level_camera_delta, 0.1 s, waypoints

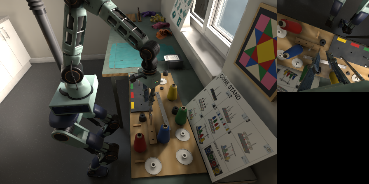R 34 574 563, -1 100 0, -62 -1 78, 27. Base. Camera 727, -2 67 74, 100 3 0

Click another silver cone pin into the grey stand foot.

R510503484499496500500 B500500500
